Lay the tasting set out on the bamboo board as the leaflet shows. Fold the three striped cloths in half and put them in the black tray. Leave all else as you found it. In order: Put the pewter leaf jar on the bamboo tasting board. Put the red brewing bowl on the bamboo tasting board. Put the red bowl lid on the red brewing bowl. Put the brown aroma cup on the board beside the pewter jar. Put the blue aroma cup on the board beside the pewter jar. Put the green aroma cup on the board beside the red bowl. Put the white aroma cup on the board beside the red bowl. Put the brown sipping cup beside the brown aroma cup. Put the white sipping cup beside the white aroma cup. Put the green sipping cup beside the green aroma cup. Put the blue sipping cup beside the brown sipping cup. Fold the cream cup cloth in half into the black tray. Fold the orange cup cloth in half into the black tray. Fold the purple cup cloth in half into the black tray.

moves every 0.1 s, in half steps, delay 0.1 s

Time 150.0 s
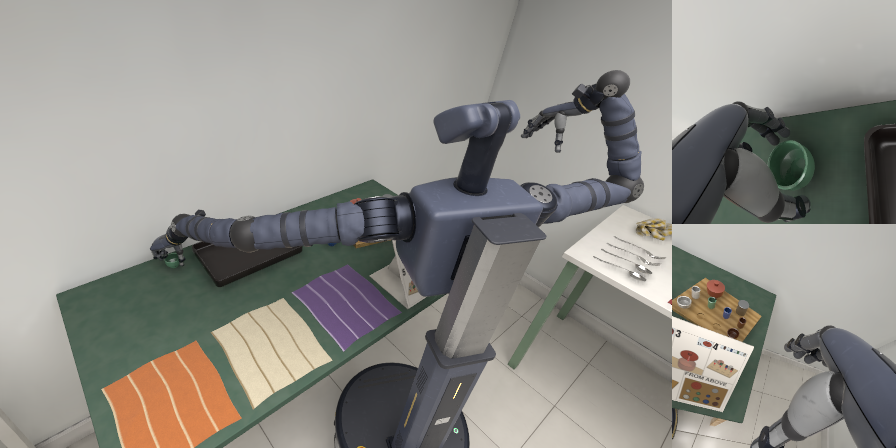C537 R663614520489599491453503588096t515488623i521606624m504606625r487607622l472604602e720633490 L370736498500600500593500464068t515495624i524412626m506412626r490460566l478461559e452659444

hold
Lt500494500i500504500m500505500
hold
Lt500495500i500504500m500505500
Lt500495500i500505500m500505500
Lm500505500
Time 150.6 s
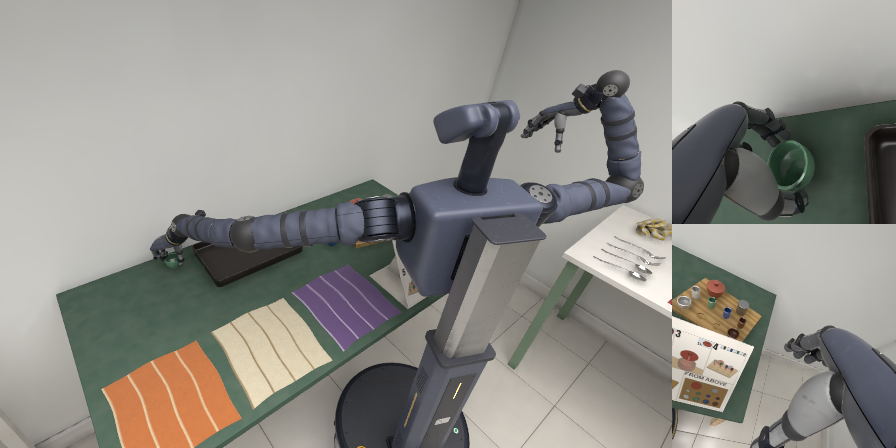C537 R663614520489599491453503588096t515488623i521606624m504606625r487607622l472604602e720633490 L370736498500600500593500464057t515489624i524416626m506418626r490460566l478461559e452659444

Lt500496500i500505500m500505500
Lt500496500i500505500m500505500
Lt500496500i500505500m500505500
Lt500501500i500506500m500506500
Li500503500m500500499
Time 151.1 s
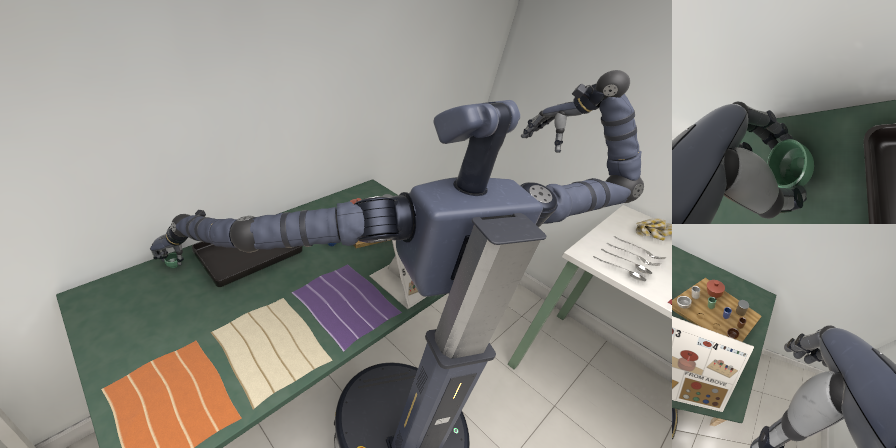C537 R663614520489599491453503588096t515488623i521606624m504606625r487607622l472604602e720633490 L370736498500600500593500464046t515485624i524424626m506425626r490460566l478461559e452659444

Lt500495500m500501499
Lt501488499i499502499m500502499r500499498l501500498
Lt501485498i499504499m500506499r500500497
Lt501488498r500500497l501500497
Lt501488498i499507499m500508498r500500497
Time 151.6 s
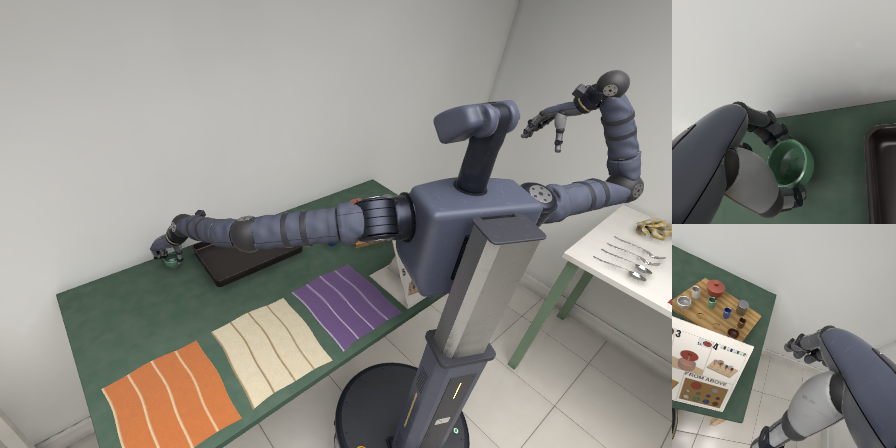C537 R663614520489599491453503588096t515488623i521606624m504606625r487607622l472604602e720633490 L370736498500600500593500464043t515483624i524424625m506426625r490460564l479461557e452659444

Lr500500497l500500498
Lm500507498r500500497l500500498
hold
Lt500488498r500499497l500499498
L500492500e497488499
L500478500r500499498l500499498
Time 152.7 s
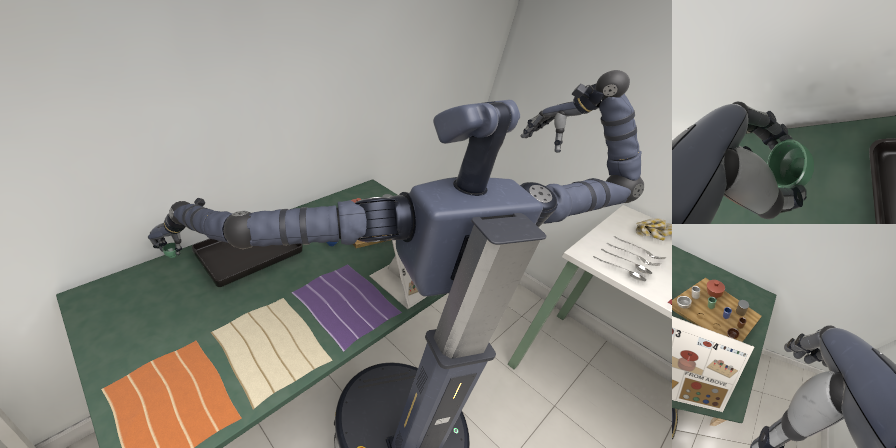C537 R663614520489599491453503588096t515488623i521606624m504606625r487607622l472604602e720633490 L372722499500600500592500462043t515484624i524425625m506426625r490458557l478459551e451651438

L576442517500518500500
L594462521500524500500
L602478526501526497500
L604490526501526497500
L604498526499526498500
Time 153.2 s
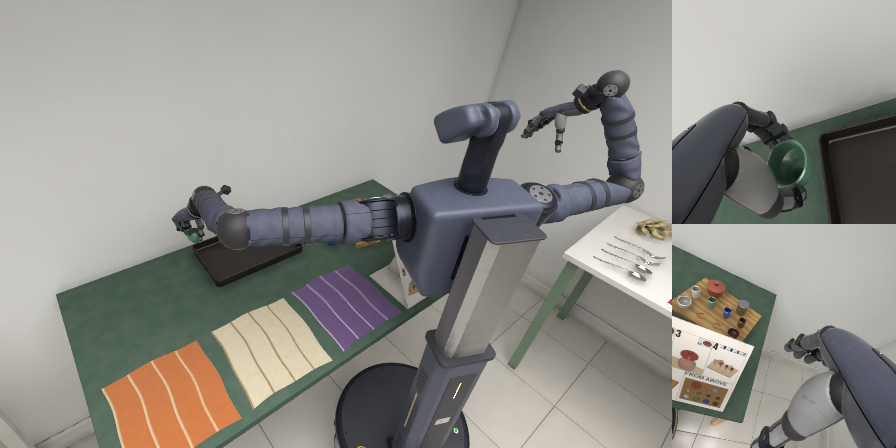C537 R664614520489599491453503588096t515488623i521606624m504606625r487607622l472604602e720633490 L394710504499600500583501445043t515484624i524425625m506426625r490458556l478459551e451639423

L606502525499526498500
L606502525501526497500
L603500525501528497500
L603500525499528498500
L604500526500526500500
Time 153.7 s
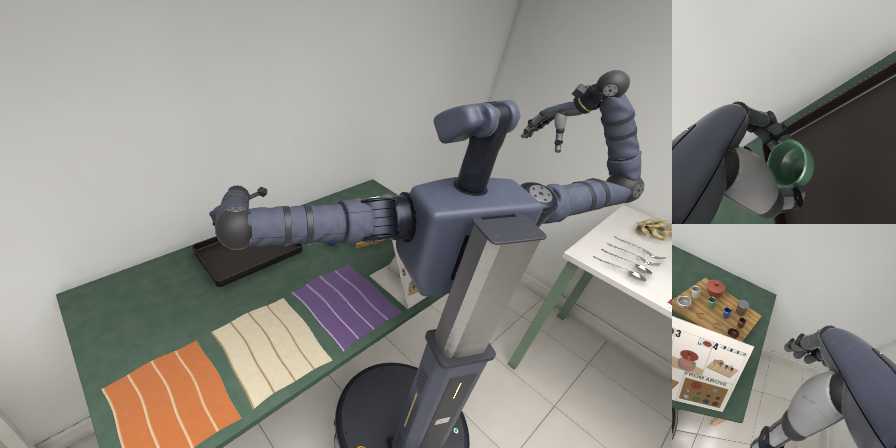C537 R663614520489599491453503588096t515488623i521606624m504606625r487607622l472604602e720633490 L423710511499600500567500425043t515484624i524425625m506426625r490458556l478459551e452634418

L604500526502526499500
L603500525501526497500
L603502525499526498500
L603502525499526498500
L603500528500526500500
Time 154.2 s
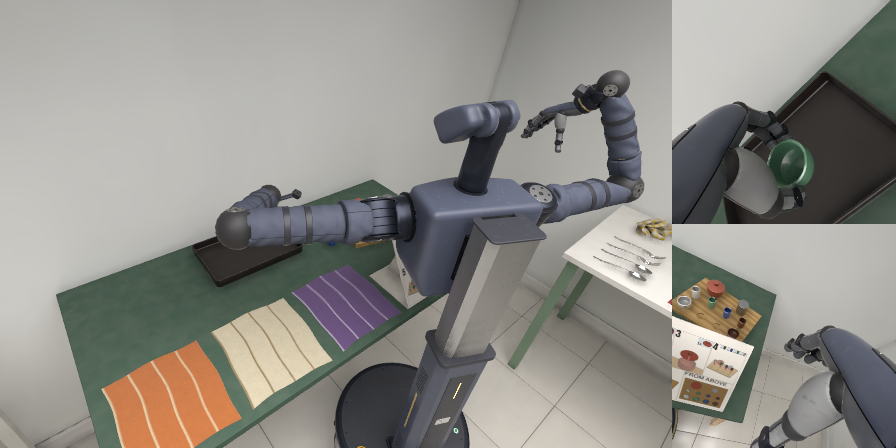C537 R664614520489599491453503588096t515488623i521606624m504606625r487607622l472604602e720633490 L452710518500600500546500411043t515484624i524425625m506426625r490458556l478459551e452636420

L603500528500526500500
L603500528499526498500
L602500530499526498500
L602498533502526499500e497536557
L602500533502526499500
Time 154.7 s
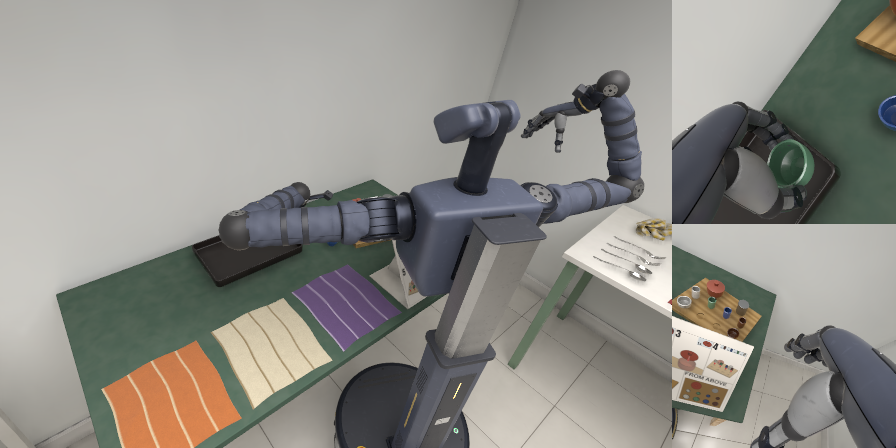C537 R663614520489599491453503588096t515488623i521606624m504606625r487607622l472604602e720633490 L480710526500600500523500403043t515484624i524425625m506426625r490458556l478459551e450645430

L600498534500526500500
L600500534500526500500
L599500537500526500500
L599500540500526500500
L598500543500526500500e526534589
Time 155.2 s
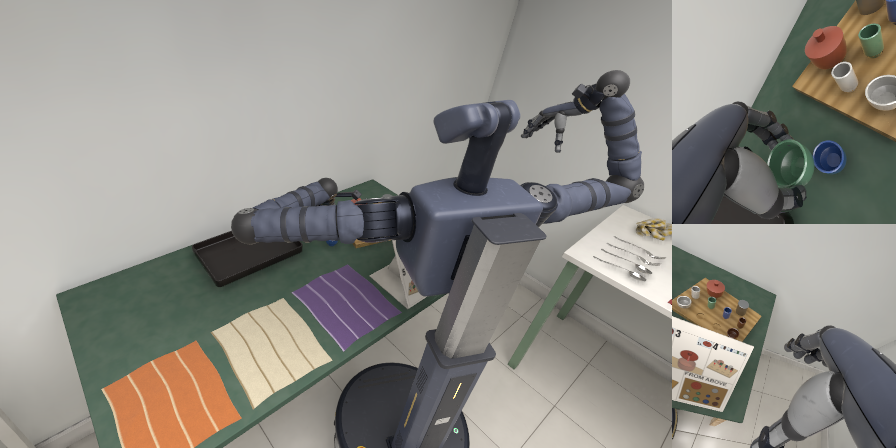C537 R663613520489599491453503588096t515488623i521606624m504606625r487607622l472604602e720633490 L508710536500600500498500400043t515484624i524425625m506426625r490458556l478459551e452657449

L598498543502526499500
L597498541502526499500
L597500541500526500500
L597502541500526500500
L597506541500524500500
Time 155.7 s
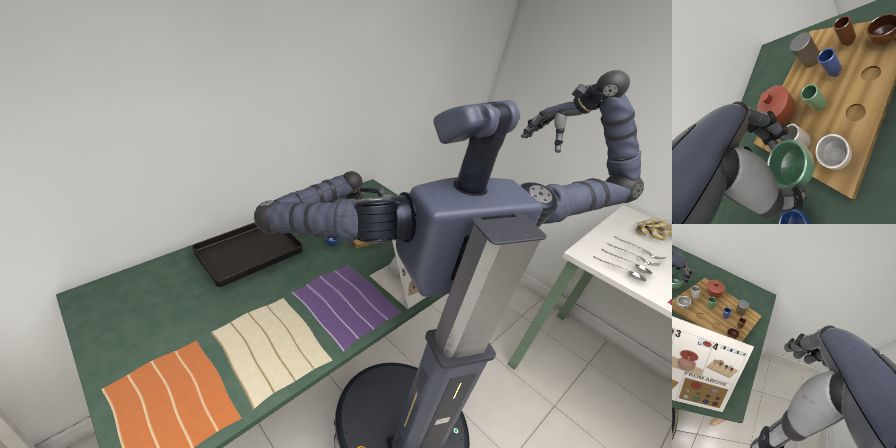C537 R663613520489599491453503588096t515488623i521606624m504606625r487607622l472604602e720633490 L535710548500600500473500404043t515484624i524425625m506426625r490458556l478459551e462666474

L597510541502524499500e560514575
L589524536502524499500
L573544530502520499500
L548558521500514500500
L521562510
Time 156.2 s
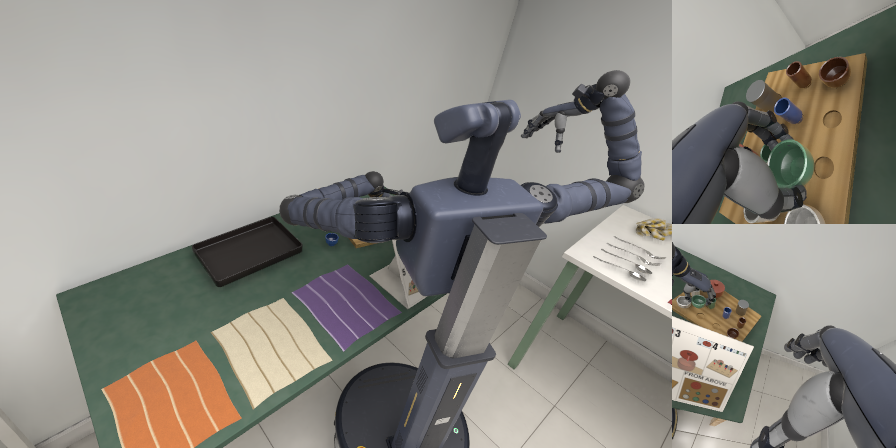C537 R664614520489599491453503588096t515488623i521606624m504606625r487607622l472604602e720633490 L559717558500600500453500412043t515484624i524425625m506426625r490458556l478459551e478671492

L503556501
L496540498
L497522499
hold
L500502500
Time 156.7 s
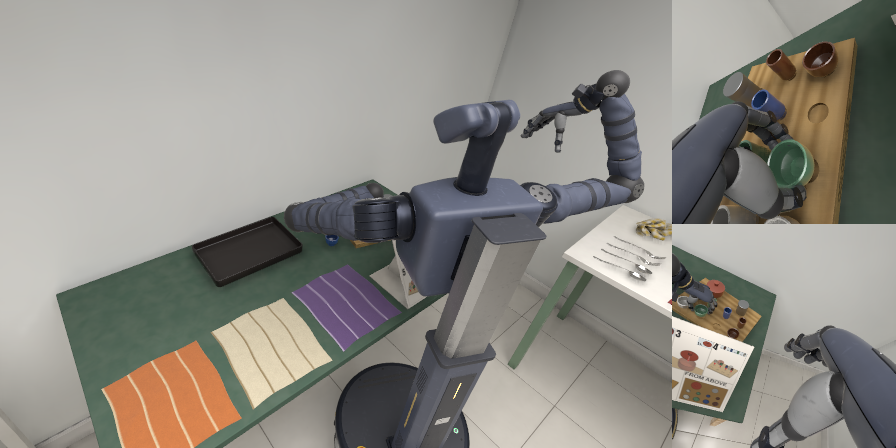C537 R663613520489599491453503588096t515488623i521606624m504606625r487607622l472604602e720633490 L560728558500600500452500412043t515484624i524425625m506426625r490458556l478459551e482677492

L499500498
hold
L501502497502500499500
L501506497504500499500t499488498
L501510497
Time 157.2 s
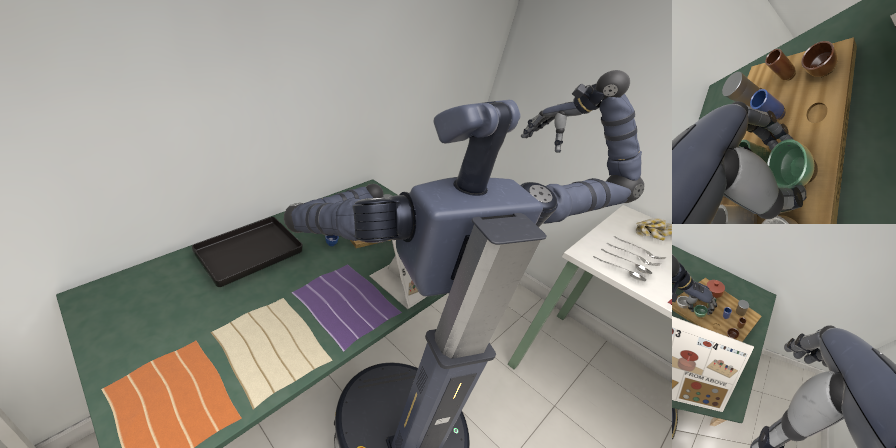C537 R663614520489599491453503588096t515488623i521606624m504606625r487607622l472604602e720633490 L560729558500600501452501412043t515484624i524425625m506426625r490458556l478459551e482678491

L502512499
L500512500
L500512500
L500508500
hold
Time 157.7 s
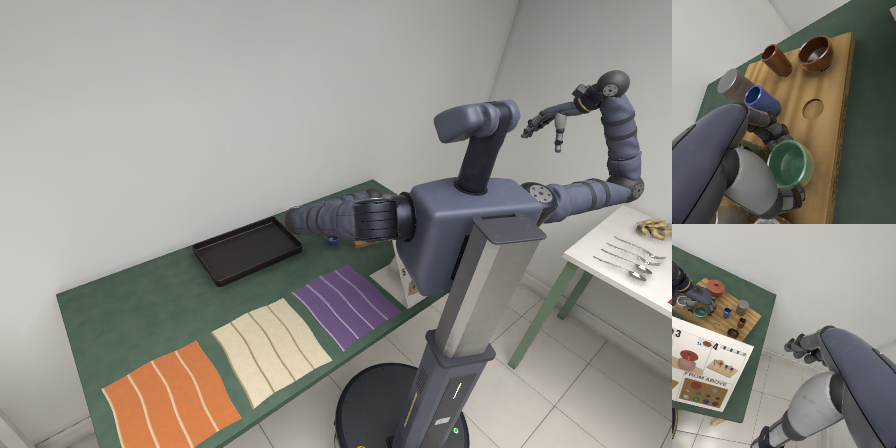C537 R664614520489599491453503588096t515488623i521606624m504606625r487607622l472604602e720633490 L560732558500600502452502412043t514484624i524425625m506426625r490458556l478459551e482680490

Lt501487498
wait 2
Lt501494500i499503500m500504499
Lt499500500i500501500m500501500
Lt500501500i500499500m500498500
Lt500502500i500497500m500497500
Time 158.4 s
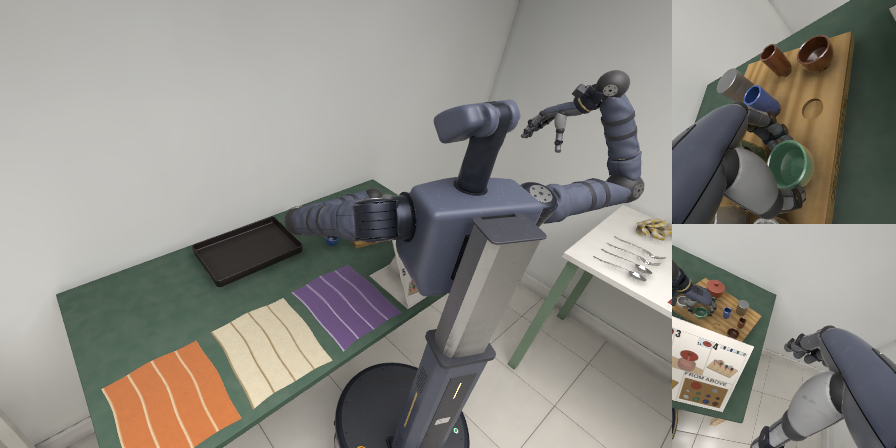C537 R664614520489599491453503588096t515488623i521606624m504606625r487607622l472604602e720633490 L560732558500600502452502412044t514485624i524425625m506426625r490458556l478459551e482680490

Lt500503500i500496500m500496500
Lt500507500i500492500m500491500r500501502l500501501
Lt501507500i500490500m500490500r500503503l501502505
Lm500492500r500501506l500501504
Lr500501504l500501503
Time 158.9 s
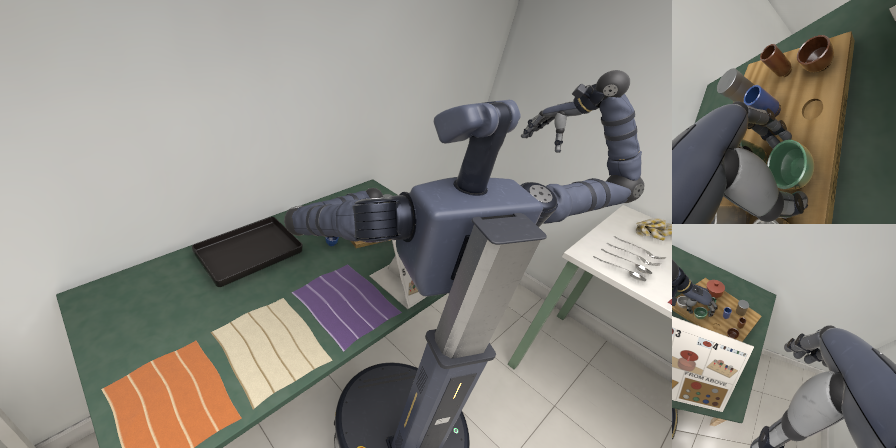C537 R664614520489599491453503588096t515488623i521606624m504606625r487607622l472604602e720633490 L560732558500600502452502412061t514492624i524416626m506416625r490459558l478460552e482680490

Ll500501504
Lr500500502l501501504
Lr500500502
Lr500500502
Lr500500502l500500501
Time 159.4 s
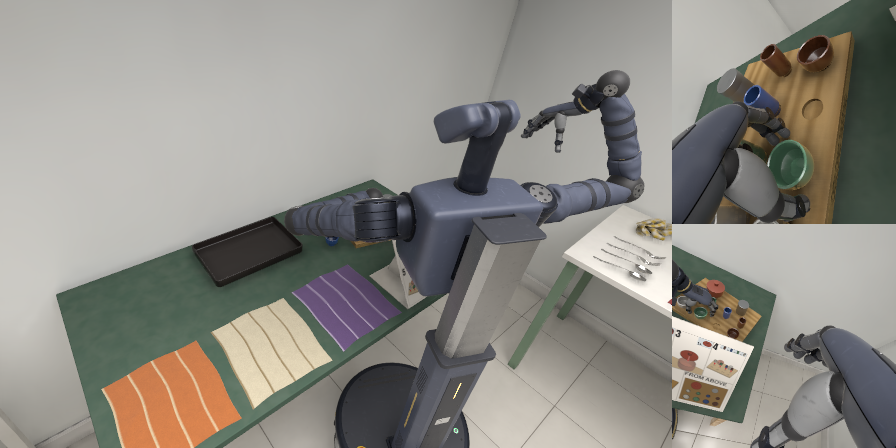C537 R664614520489599491453503588096t515488623i521606624m504606625r487607622l472604602e720633490 L560732558500600502452502412066t515494624i524413625m506413625r490460564l479461559e482680490

Lr500500502
L500494500
L500480500
L500464500
L499448498e491472511
L487438494500498500500
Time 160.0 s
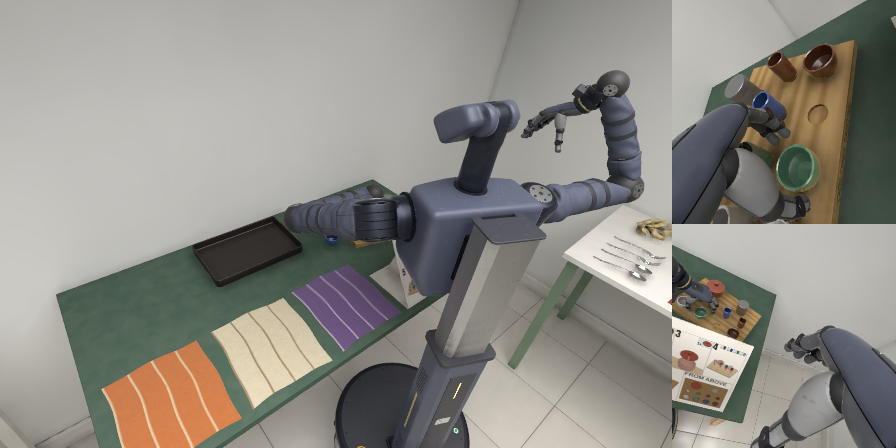C537 R664614520489599491453503588096t515488623i521606624m504606625r487607622l472604602e720633490 L560727558500600502452502412066t515494624i524413625m506413625r490460566l478461560e481678491

L466434489500496500500
L443446480499494498500
L421466471497490499500
L408482467498488501500
L406492467498490501500
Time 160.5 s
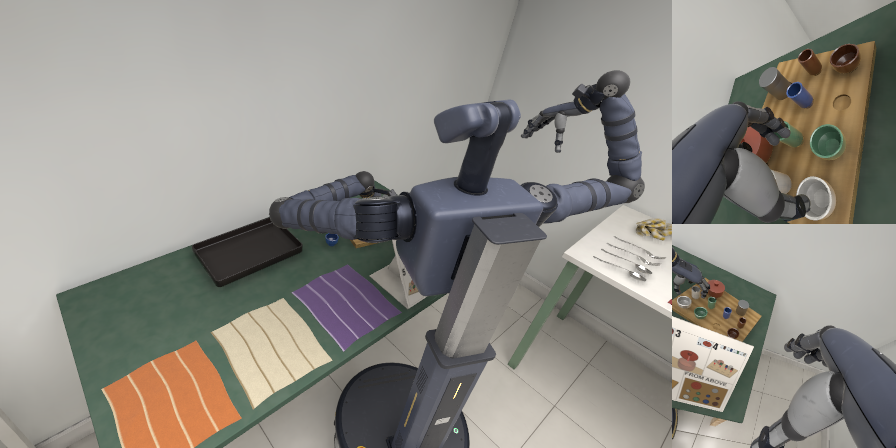C537 R664614520489599491453503588096t515488623i521606624m504606625r487607622l472604602e720633490 L546713553500600502458501409066t515494624i524413625m506413625r490460566l478461560e471670485

L407498469497490499500e447470427
L407506469497488499500e452470424
L407516469498488501500e460476423
L411530468498490501500e469482425
L427548474500492500500e479488440
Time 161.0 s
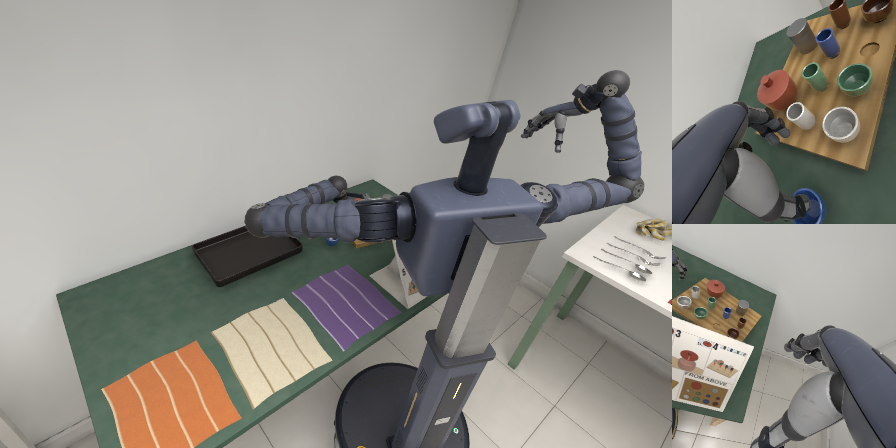C537 R664614520489599491453503588096t515488623i521606624m504606625r487607622l472604602e720633490 L520715544500600500468500405066t515494624i524413625m506413625r490460566l478461560e457663464

L448568484500494500500
L473574492
L489568498500498500500
L499552498
L502536499
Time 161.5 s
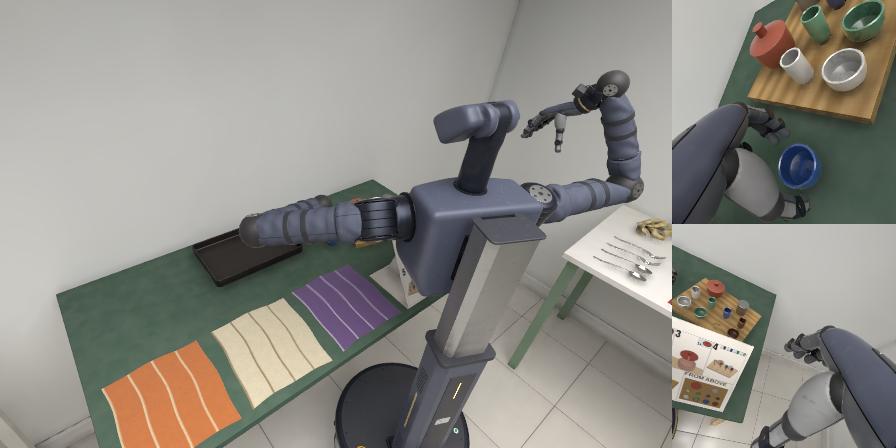C537 R664614520489599491453503588096t515488623i521606624m504606625r487607622l472604602e720633490 L510732541500600500472500404066t515494624i524413625m506413625r490460566l478461560e455664455

L500520500
L500508500
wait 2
L500500500
hold
Lt500494500i500505500m500505500
hold
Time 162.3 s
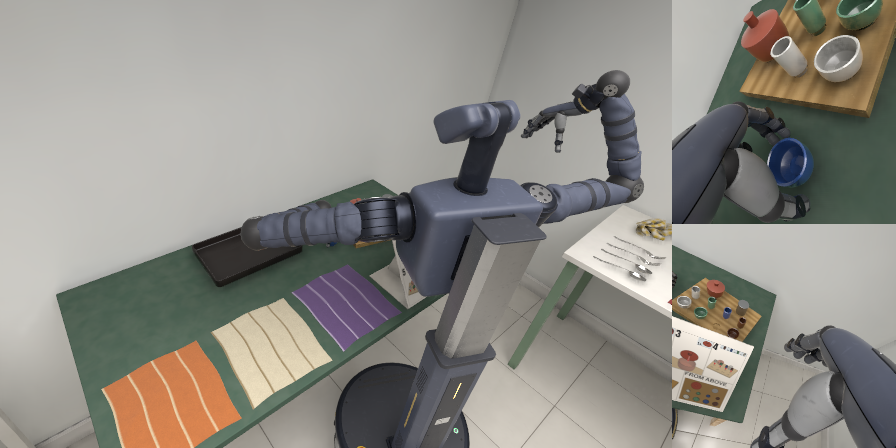C537 R664614520489599491453503588096t515488623i521606624m504606625r487607622l472604602e720633490 L510736541500600500472500404066t515494624i524413625m506413625r490460566l478461560e456667455

Lt500495500i500505500m500505500
Lt500496500i500505500m500505500
Lt500496500i500505500m500505500
Lt500496500i500505500m500505500
Lt500496500i500505500m500505500
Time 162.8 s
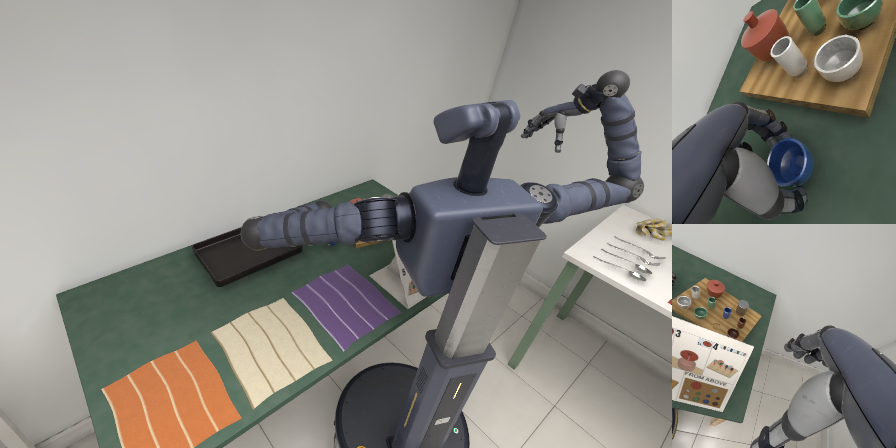C537 R664614520489599491453503588096t515488623i521606624m504606625r487607622l472604602e720633490 L510736541500600500472500404051t515486624i524421625m506421625r490460566l478461560e456667455

Lt500496500i500505500m500505500
Lt500501500i499501500m501500500
Lt500495499i499502499m500501499
Lt501490499i499504499m500503499r500500497l501499498
Lt501487498i500505499m500505498
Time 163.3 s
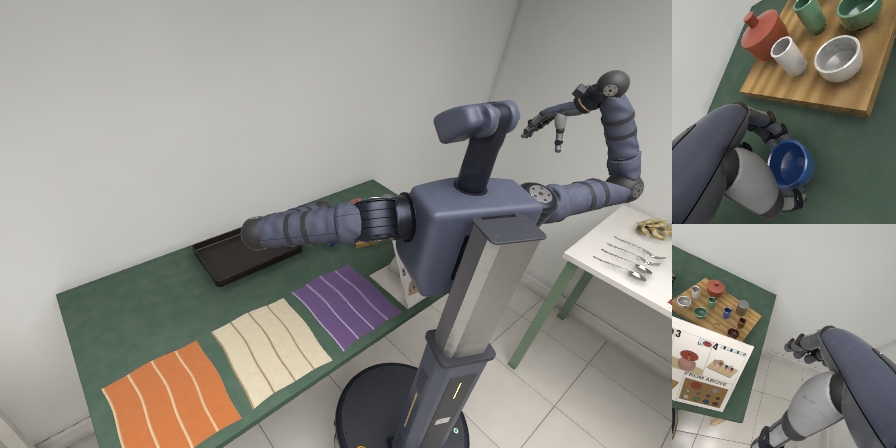C537 R664614520489599491453503588096t515488623i521606624m504606625r487607622l472604602e720633490 L510736541500600500472500404045t515484624i524424625m506424625r490460566l478461560e456667455

Lt501489499m500505499r500500497l501499497
Lt501489499i499507500m500506499r500500497
Li499507499l500500498
Lr500500497l500500498
hold
L500492500t500488498r500499497l500499498
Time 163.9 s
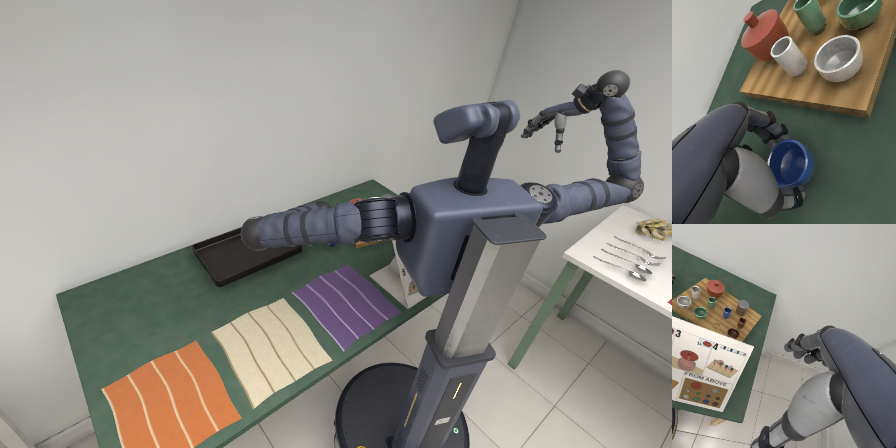C537 R664614520489599491453503588096t515488623i521606624m504606625r487607622l472604602e720633490 L510736541500600500472500404044t515484624i524425625m506426625r490460560l479460555e456667455

L500480500
L500464500r500499498l500499498
L500450500
L507434503
L519424507498502501500r499499499l500499498
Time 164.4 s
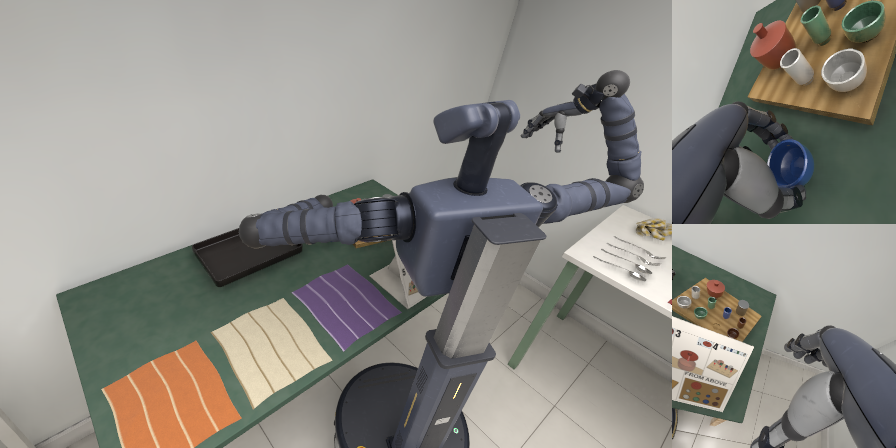C537 R663614520489599491453503588096t515488623i521606624m504606625r487607622l472604602e720633490 L510729541500600501472501404044t515484624i524425625m506425625r490459557l478459552e455664455

L539426515
L564440524500504500500
L580458530500506500500r500499499e525508573
L587474533500506500500
L588486535500506500500
